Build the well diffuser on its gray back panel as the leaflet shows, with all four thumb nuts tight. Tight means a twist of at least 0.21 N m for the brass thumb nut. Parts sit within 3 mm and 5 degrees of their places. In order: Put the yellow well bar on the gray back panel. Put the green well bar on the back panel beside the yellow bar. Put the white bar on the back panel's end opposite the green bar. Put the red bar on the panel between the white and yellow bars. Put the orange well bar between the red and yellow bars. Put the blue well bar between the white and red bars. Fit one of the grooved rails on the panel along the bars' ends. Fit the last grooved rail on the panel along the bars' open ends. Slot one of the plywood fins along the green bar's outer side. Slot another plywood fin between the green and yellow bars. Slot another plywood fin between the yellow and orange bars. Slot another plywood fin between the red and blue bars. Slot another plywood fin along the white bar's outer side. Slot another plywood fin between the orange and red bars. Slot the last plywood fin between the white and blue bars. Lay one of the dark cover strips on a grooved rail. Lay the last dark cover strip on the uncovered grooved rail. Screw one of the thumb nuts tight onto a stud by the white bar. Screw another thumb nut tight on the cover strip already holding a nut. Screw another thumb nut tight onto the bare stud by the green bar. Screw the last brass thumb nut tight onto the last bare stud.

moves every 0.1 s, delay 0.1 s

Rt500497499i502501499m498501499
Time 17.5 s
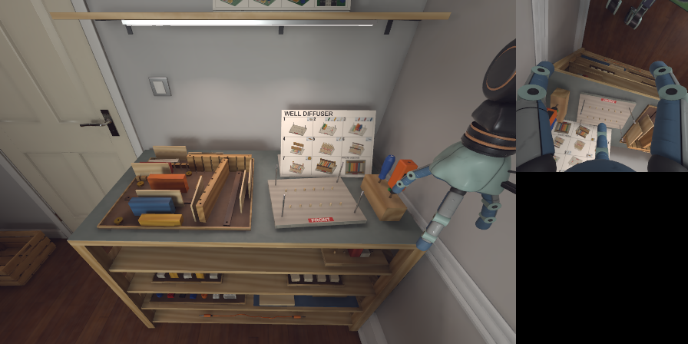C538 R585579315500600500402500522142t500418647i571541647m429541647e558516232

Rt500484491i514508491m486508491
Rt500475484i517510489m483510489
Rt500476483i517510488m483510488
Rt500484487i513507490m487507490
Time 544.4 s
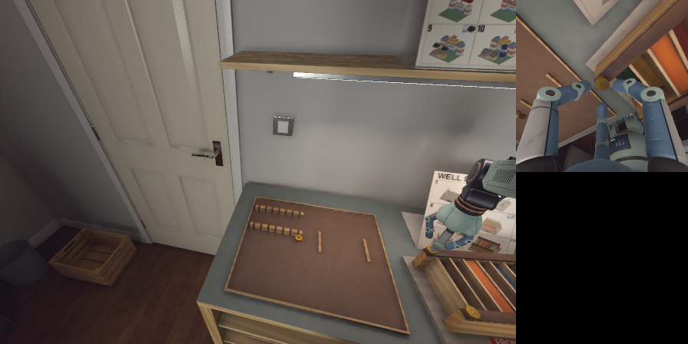C538 R636642343499600499520499402042t500471647i525515647m475515647e592544278

R476504506501493500500
R469505507501491500500
R460506508502489499500
R455507509502487499500
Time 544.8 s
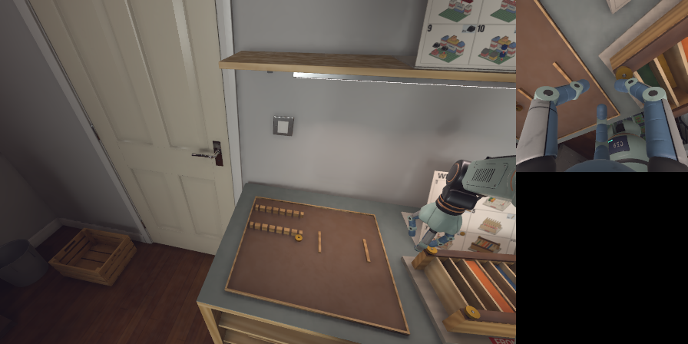C538 R621644346500600501534501406044t500470647i526515647m474515646e585541278

R453507511502486499500
R451509511502485499500
R451508511502485499500
R451508511502486500500
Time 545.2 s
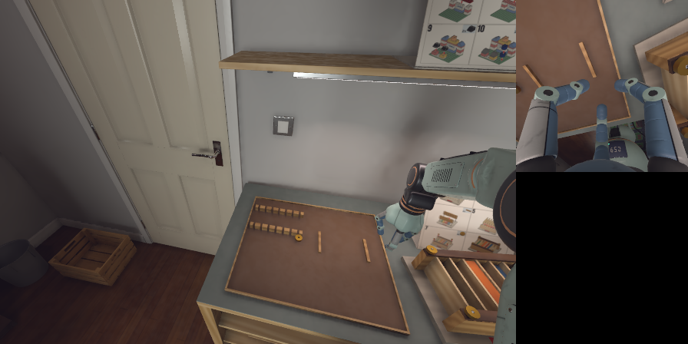C538 R600648351502600504555503416044t500470647i526515647m474515646e576538279

R451508511502486499500
R451508511502486499500
R450508510502486499500
R451508510502485499500
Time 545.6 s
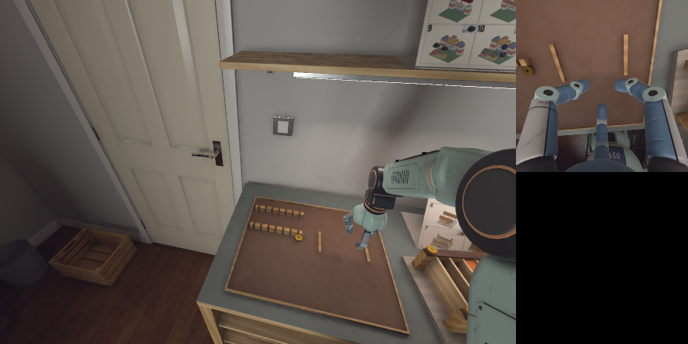C538 R580651355503600507569503428044t500470647i526515647m474515646e566538281

R451508511502485498500
R451509511502486498500
R452510511502486499500
R453512510502486498500
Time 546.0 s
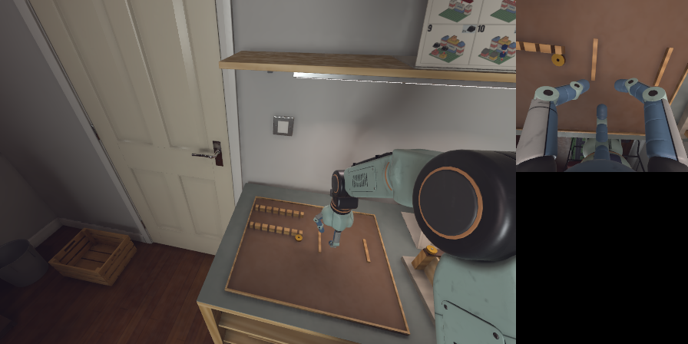C538 R559655360504599510584502446044t500470647i526515647m474515646e557540284

R457513509502487498500
R463514508501489499500
R471516507501492499500
R480517505501494499500
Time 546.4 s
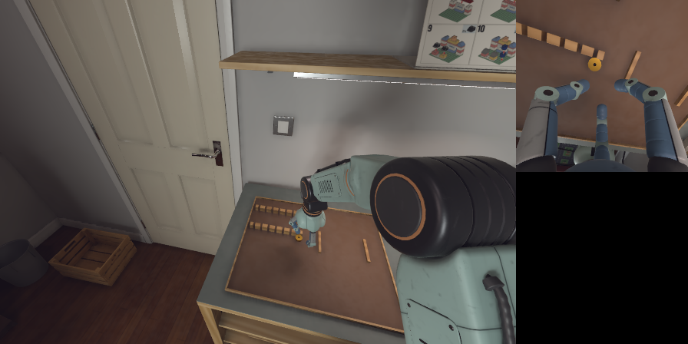C538 R541663363505599513592500461044t500470647i526515647m474515646e549544288

R490514502
R497510500
R500506500
hold
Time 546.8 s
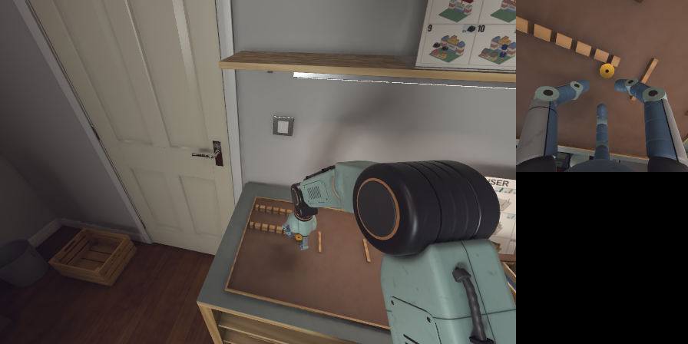C538 R539667364505599513593500463044t500470647i526515647m474515646e547547291

R500500500
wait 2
R503504506500501500500
R506508513500502500500
R508512515500503500500
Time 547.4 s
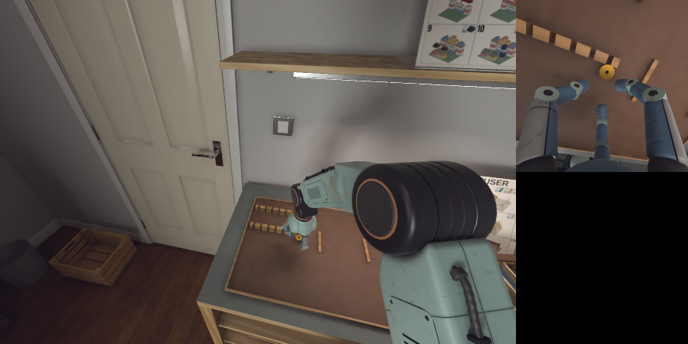C538 R540668366505599513592500462044t500470647i526515647m474515646e548550293

R507514514501503500500
R504514508501502500500
R501513502
R500511500
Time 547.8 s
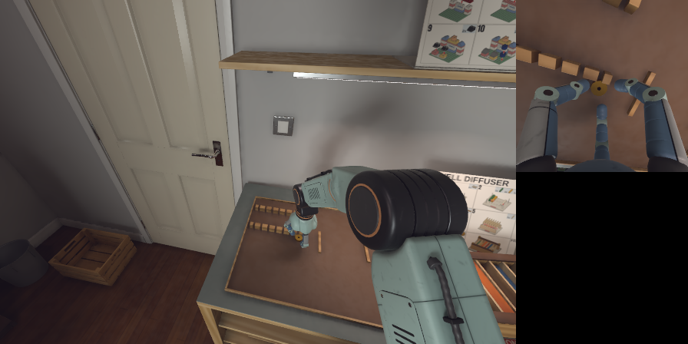C538 R543674370505599513591501459044t500470647i526515647m474515646e548555297

R501508500
R503504499
R504502498
R505502498m500502501
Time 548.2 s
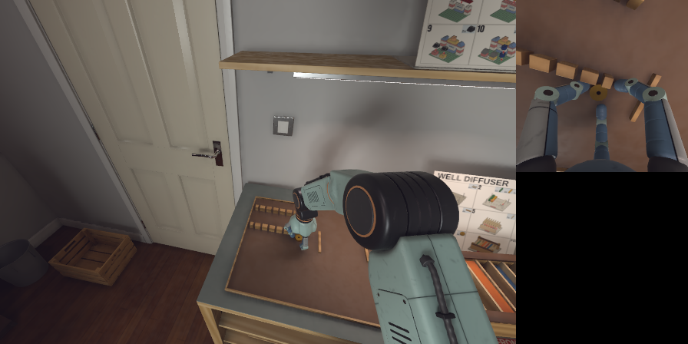C538 R544676370505599513591501459043t500470647i526515647m475512645e549556297

R507502498m499503502
R507501497m499504502
R507501497m498505502
R504501498m497506502
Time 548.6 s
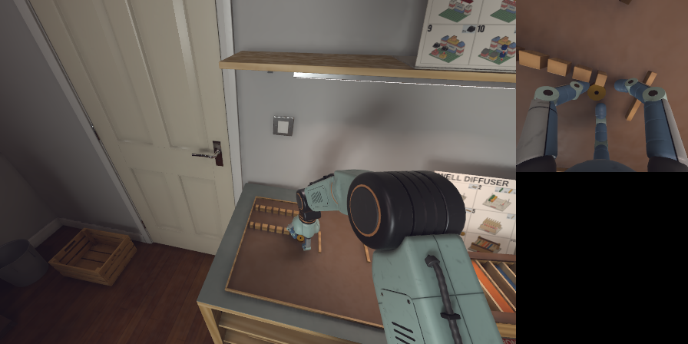C538 R546676369505599514591501459042t500470647i526515647m476512646e550555297

R502500499
R501495499m496506503
R500489499m495505502
R499484500m498500500
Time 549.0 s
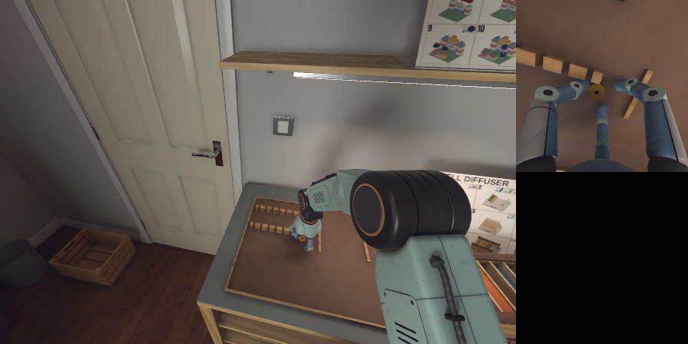C538 R547675368505599514591501459045t500470647i526515647m474517648e550553295

R499482500m501498499
R500483500m502497499
R500488500
R500494501
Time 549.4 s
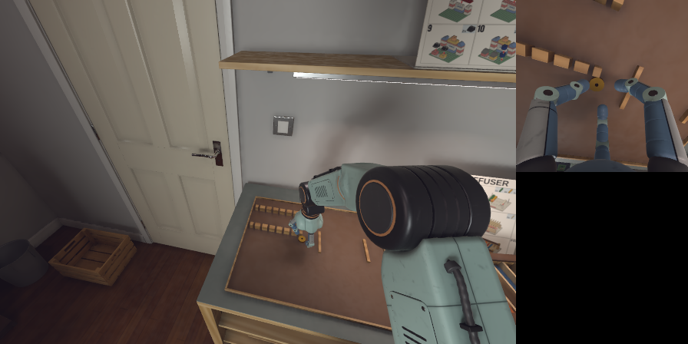C538 R547667368505599514591501459044t500470647i526515647m474516647e550550293

hold
hold
hold
hold
R500500500499495499500
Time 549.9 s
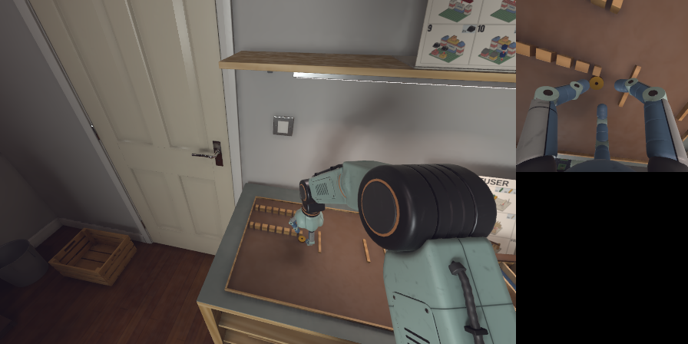C538 R547667369505599514591501459044t500470647i526515647m474515647e550549293

R500500500498488498500
R499500500498482498500
R499499500498478498500
R500499500497472497500
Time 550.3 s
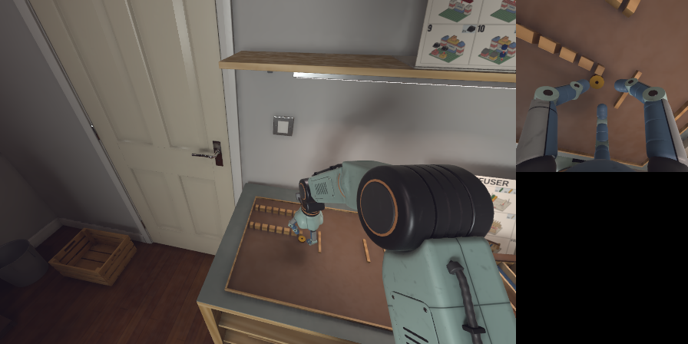C538 R546666368505599512598497483044t500470647i526515647m474515647e550550293

R500499500496468496500
R499499500496466497500
R499499501496465497500
R500499500496465497500
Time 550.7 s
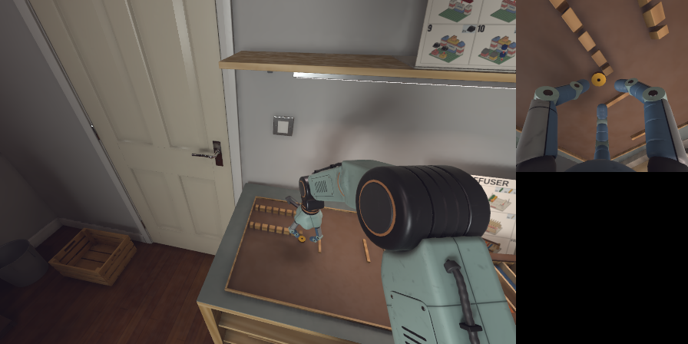C538 R546666368505600508591492540044t500470647i526515647m474515647e550551294

R499499500496465498500
R499499500497464498500
R499499501497464498500
R499499501497465498500
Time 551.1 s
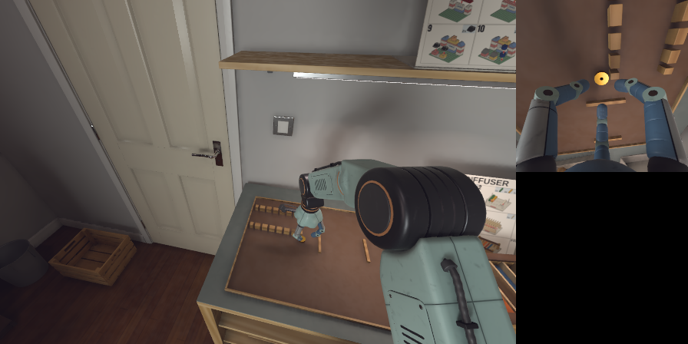C538 R546665369504600506557493582044t500470647i526515647m474515647e550552294

R499500500496465499500
R499499500496465499500
R500499500497466499500
R500499500498467500500
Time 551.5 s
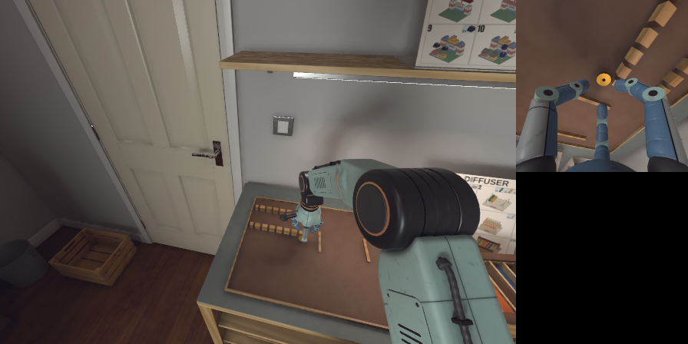C538 R545665368503600503507497600044t500470647i526515647m474515647e550553295

R499499501498470500500
R499499501498475500500
R500500500498480500500
R500500500499486500500
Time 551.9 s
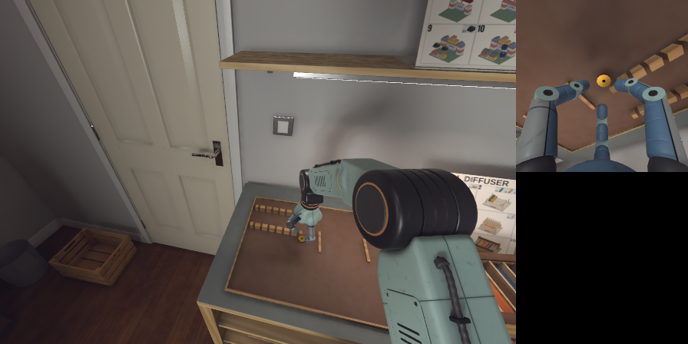C538 R545665369502600501474500597044t500470647i526515647m474515647e551554296

R500500500500491500500
hold
hold
hold
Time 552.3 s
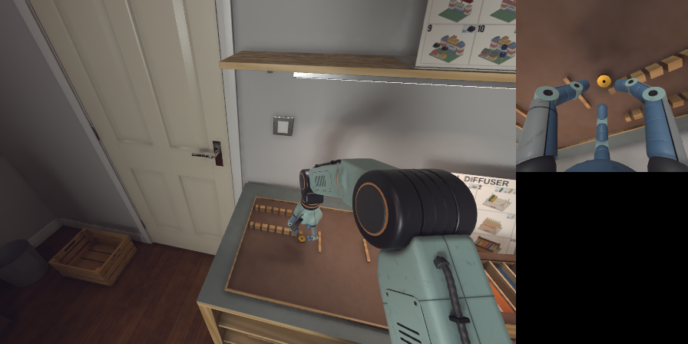C538 R545665369502600501466500594044t500470647i526515647m474515647e551554296

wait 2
R500506500499500501500
R500513500
R500518500499499501500
R499519501
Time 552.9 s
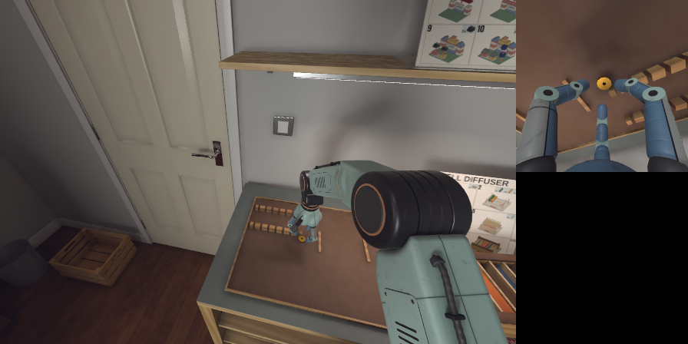C538 R545669368501600500466500594044t500470647i526515647m474515647e551556298

R499517500
R500513500500500501500
R500509500
R500506500
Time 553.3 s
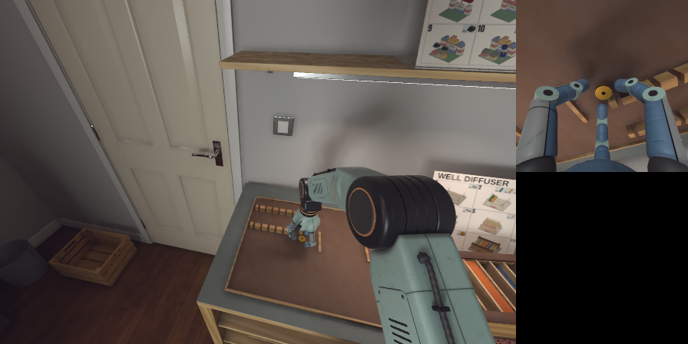C538 R545676369500600499465500594044t500470647i526515647m474515647e551560300

R500503500
hold
hold
Rt500506500i494496500m506496500
Rt500512500i489493500m511493500
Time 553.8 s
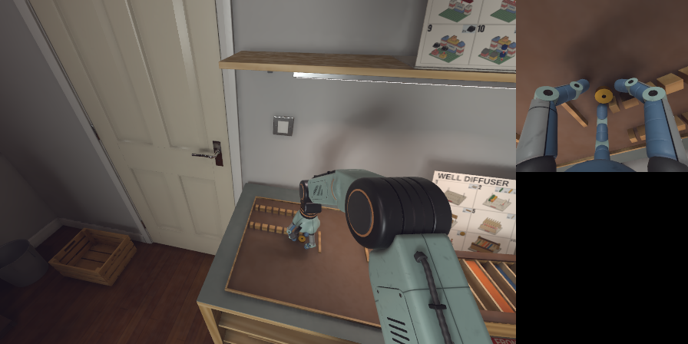C538 R545676369500600500465500594044t500470647i526515647m474515647e551560300

Rt500512500m511493500
Rt500512500i489494500m511493500
Rt500500499i497499498m503499498
Rt500502497i493497495m506497495
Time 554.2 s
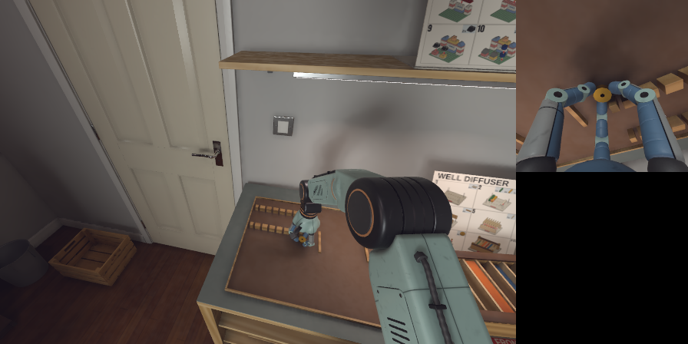C538 R545676369500600500465500594023t500481648i517510649m483510649e551560300

Rt500506495i489494492m510494492
Ri490495494m510495494
Ri491495496m509496496
R500496500
